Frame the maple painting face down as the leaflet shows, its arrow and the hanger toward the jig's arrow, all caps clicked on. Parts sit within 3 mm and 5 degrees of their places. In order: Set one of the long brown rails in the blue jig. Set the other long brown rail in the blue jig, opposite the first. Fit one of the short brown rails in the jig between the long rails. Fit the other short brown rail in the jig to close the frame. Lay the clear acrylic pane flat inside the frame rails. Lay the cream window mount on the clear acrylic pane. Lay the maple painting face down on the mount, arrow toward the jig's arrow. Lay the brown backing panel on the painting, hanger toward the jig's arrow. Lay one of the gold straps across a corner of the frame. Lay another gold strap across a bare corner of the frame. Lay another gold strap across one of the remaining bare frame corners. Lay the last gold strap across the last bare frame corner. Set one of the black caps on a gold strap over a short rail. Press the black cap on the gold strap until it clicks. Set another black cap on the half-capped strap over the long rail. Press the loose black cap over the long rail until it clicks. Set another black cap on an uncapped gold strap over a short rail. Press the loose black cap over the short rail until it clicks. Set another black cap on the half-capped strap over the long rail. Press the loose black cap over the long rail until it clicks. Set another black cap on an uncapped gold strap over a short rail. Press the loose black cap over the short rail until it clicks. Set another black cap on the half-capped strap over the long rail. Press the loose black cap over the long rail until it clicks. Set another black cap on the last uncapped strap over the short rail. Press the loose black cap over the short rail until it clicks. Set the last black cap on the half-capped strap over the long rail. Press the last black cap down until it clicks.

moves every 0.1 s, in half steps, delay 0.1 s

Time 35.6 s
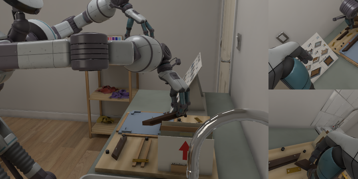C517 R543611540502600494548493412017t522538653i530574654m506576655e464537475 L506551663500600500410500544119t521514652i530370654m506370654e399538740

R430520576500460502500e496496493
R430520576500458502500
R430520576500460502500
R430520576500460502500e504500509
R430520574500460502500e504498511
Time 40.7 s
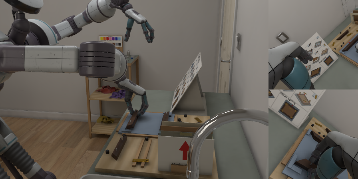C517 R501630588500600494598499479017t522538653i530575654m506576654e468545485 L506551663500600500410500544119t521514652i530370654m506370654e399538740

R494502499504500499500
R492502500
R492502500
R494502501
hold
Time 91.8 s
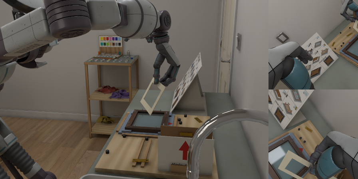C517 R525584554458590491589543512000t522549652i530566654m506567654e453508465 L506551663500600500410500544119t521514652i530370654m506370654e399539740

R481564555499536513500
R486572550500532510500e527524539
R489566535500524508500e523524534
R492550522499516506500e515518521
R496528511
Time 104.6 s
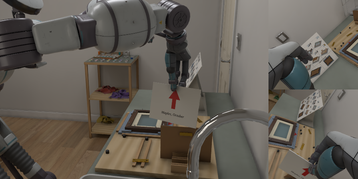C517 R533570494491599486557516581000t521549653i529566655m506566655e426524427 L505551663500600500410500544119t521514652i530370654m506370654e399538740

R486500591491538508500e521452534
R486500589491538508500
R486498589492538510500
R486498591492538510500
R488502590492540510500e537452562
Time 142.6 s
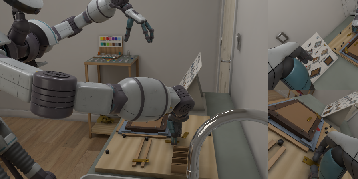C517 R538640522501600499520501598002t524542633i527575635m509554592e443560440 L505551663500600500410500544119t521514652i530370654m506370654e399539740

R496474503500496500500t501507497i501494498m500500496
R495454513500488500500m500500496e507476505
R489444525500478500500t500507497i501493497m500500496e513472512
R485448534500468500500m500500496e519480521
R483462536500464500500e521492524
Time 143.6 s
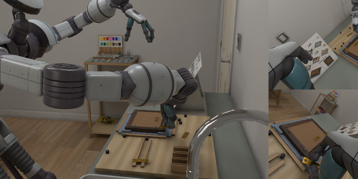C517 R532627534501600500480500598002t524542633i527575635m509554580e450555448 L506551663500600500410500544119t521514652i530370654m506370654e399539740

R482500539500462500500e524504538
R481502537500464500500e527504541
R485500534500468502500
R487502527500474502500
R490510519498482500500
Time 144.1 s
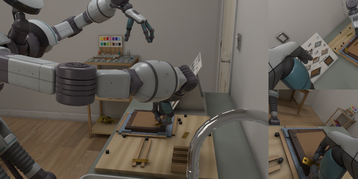C517 R528627543501600501451500587003t524542633i527575635m509556579e456557458 L506551663500600500410500544119t521514652i530370654m506370654e399539740

R494510511498490500500
hold
hold
hold
R500502500500502500500
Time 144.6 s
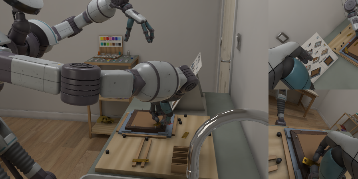C517 R526629546500600500443500582003t524542633i527575635m509556579e458558461 L506551663500600500410500544119t521514652i530370654m506370654e399539740

R502504502496506503500
R504506501495508505500
R504504501495508505500
R502506500
R500508500
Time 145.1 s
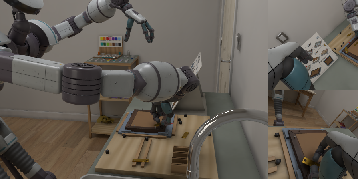C517 R527630546497600497448501585003t524542633i527575635m509556579e459558462 L506551663500600500410500544119t521514652i530370654m506370654e399539740

R500510498500502500500
R500510498
R500510500
R500510502
R500508500
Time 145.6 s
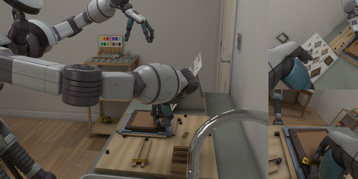C517 R527632546497600497448501586003t524542633i527575635m509556579e458560462 L506551663500600500410500544119t521514652i530370654m506370654e399539740

Re502496502
hold
hold
hold
Rt502506498i501495498
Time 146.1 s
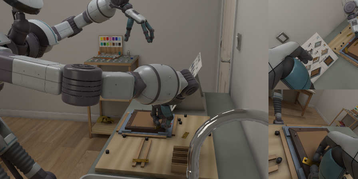C517 R527633546497600497448501586003t524542633i527575635m509556579e459559462 L506551663500600500410500544119t521514652i530370654m506370654e399539740

Rt500502499i500498499
Rt500499500i500501500
hold
Rt500498500i500502500
Rt500497500i499503500m500499505
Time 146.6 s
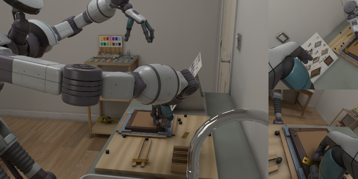C517 R527633546497600497448501586004t524541633i527575635m509556579e459559462 L506551663500600500410500544119t521514652i530370654m506370654e399539740

Rt500497500m500498509
Rm500498509
Ri500501500m500500507
R500498500m500501505
R500496500
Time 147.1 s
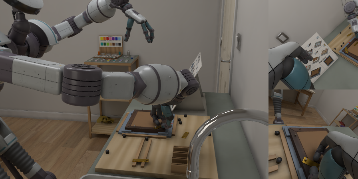C517 R527633546497600497448501586008t524538633i526579635m509554591e459559462 L506551663500600500410500544119t521514652i530370654m506370654e399539740

R500494500m500500502
R498492500
R496482493500502500500
R492472481500506500500
R482478453502514500500e468486443
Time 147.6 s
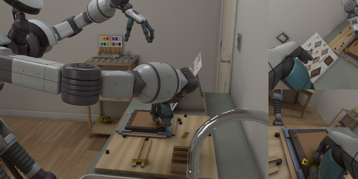C517 R526630545497600497449501586008t524538633i526579635m509554593e458558462 L506551663500600500410500544119t521514652i530370654m506370654e399539740

R472490424502520500500e448488419
R463500401502526500500e432492402
R460500396502528500500e422494400
R460502396502530500500e416496403
R462498398502530498500e414494410
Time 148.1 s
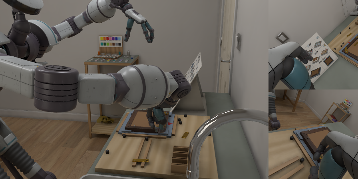C517 R518628524498600499467501595008t524538633i526579635m509554593e445556442 L506551663500600500410501544119t521514652i530370654m506370654e399539740

R460502398502530498500e411496416 Le502498500
R460502398502530500500e408494423
R460504396502530500500
R460510398500528500500
R464512407500526498500e416500448
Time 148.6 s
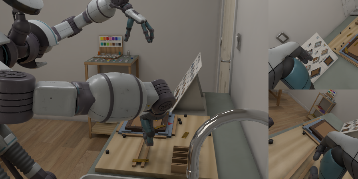C517 R508629498499600500494500600008t524538633i526579635m509554593e422554421 L506551663501600500410501544119t521514652i530370654m506370654e399539740

R471518420500522498500e428500460
R478524443500516500500e450504474
R487528466500510500500e470508486
R495518487
hold
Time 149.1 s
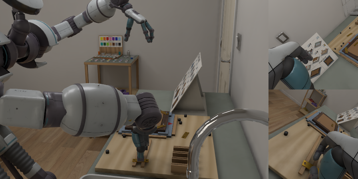C517 R502634483500600500509500600008t524538633i526579635m509554593e406555412 L505551663501600500410501544119t521514652i530370654m506370654e399538740

hold
hold
R501510504
R501522504
R501526504
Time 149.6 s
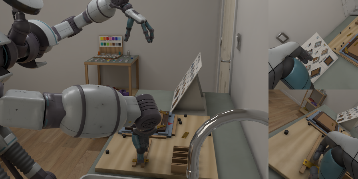C517 R503635483500600500509500600008t524538633i526579635m509554593e405556412 L505551663500600500410500544119t521514652i530370654m506370654e399538740

R500518502
R500510502
hold
hold
Rt501500501
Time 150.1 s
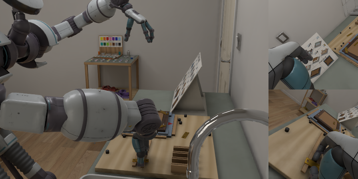C517 R503638484500600500509500600008t524538633i526579635m509554593e406558412 L506551663500600500410500544119t521514652i530370654m506370654e399538740

hold
Rt500503500i500497500
Rt500504500i500495500
hold
Rt500503500i500495500
Rt500497501i500499500
Rt501500500i501498499m500500499
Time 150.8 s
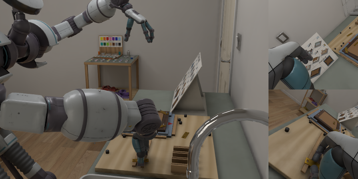C517 R503638484500600500509500600002t524541633i527574636m509554593e406558412 L506551663500600500410500544119t521514652i530370654m506370654e399538740

Rt501502499i501497498m500500496
Rt501502499
R499494506500502502500t501503499i500497499m500500496
R498478519500506502500m500500497
R494470542500516500500i500497499m500500497
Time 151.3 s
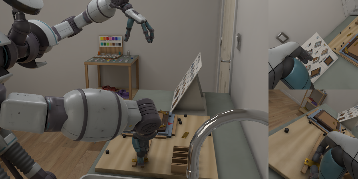C517 R503637485499600500510500599002t524541633i527573635m509554587e406557412 L506551663500600500410500544119t521514652i530370654m506370654e399538740

R492474569500526500500t501505499i501496499m500500497e500474498
R488482590500534500500
R489482602500540500500t501506498i501495498m500501497
R488484607500542500500t501507497i501494498m500501497
R488484607500542500500e527466513
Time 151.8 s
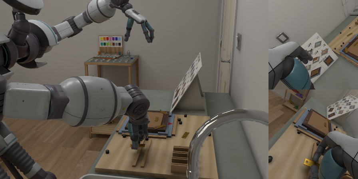C517 R500632504499600500536501593002t524541634i527572635m509555583e407552412 L506551663500600500410500544119t521514652i530370654m506370654e399539740

R487484605502540498500t501508496i501493497m500500497e537462521
R487484605502540498500e539482522
R487484605502540500500e547510529
R487488605500540500500e556520535
R489488602500540498500
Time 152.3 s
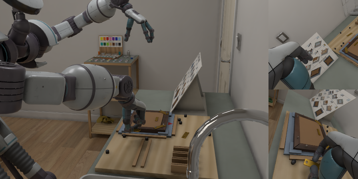C517 R497628531499600500566500575002t524541634i527572636m509555580e417547418 L505551663500600500410500544119t521514652i530370654m506370654e399538740

R490486598500538498500m500501499
R490496580500532500500
R495514552500520500500
R497524525500510498500
R499516506
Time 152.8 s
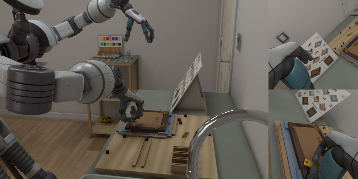C517 R495628550500600500583500555003t524541634i527572636m509556579e432552428 L506551664500600500410500544119t521514652i530370654m506370654e399539740

hold
hold
hold
hold
hold
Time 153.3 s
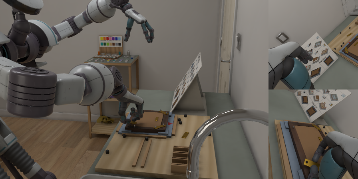C517 R495629551501600500584500555003t524541634i527572636m509556579e433554429 L506551663500600500410500544119t521514652i530370654m506370654e399539740

R500502500
hold
hold
hold
R500500500503502504500
R502502500506508507500
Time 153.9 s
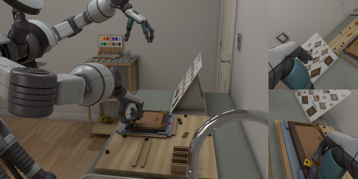C517 R495629551500600500584500555003t524541634i527572636m509556579e433554429 L506551663500600500410500544119t521514652i530370654m506370654e399539740

R502502500508512509500
R502502500508512511500e500500502
R504502499508510509500
R502504500505508505500
R500508500
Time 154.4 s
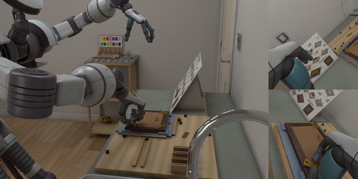C517 R495630551493600506588503548003t524541634i527572636m509556579e432555429 L506551663500600500410500544119t521514652i530370654m506370654e399538740

R500510500
R500512500
R500512500
R500508500
R500504500
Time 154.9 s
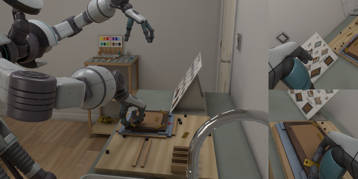C517 R495632551493599507588503546003t524541634i527572636m509556579e432557429 L506551663500600500410500544119t521514652i530370654m506370654e399538740

hold
R500502500
hold
Rt501507497i500495498
Rt500503499i500498499
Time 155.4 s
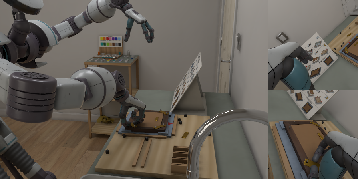C517 R495633551493599507588503546003t524541633i527572636m509556579e432557429 L506551663500600500410500544119t521514652i530370654m506370654e399538740

Rt500499500i501500500
R500500500i500501500
Rt500499500
Rt500498500i499502500
Rt500497500i500504500
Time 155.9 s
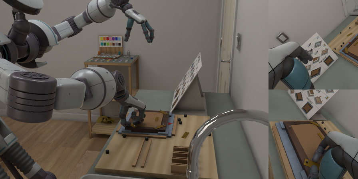C517 R495633551493599507588503546004t524540633i527573636m509556579e432557429 L506551663500600500410500544119t521514652i530370654m506370654e399538740

Rt500494500i499509500m500499503
Rt500492500i499511500m500498508
Rt500490500i498512500m500498509
Rt500490499i498513499m500500509
Rt499489506i497515503
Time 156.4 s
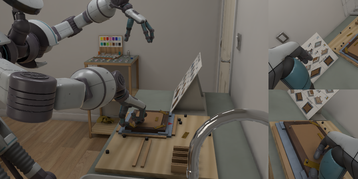C517 R495633551493599507588503546018t524531633i526585635m509554586e432557429 L506551663500600500410500544119t521514652i530370654m506370654e399538740

Ri497514505m500500504
Rt500496504i498511506m500500502
Rt497497502
hold
R502508500i499505503
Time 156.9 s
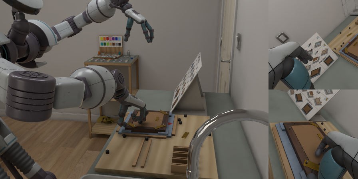C517 R495631551494600507588502547035t523521638i523598639m509554593e432557429 L505551663501600500410500544119t521514652i530370654m506370654e399538740

R502506500t499499500i499504502
R502504500t502499500i499502502
R508490498498498502500i499502502
R520474496498494502500t502500500i499501502
R549466490498484500500i500499500e512464510
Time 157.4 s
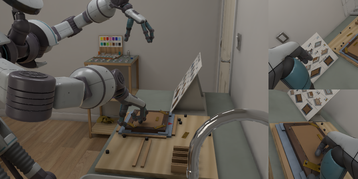C517 R496630551493599507588503547036t522520639i523600641m509554593e432556429 L505551663500600500410500544119t521514652i530370654m506370654e399538740

R578468484497476496500i501496498e517464515
R599478477497470495500i501496498e523470520
R609488475499466494500e528484527
R613496472499464494500i500498500e533498532
R613498474499464494500i500499500e539514539
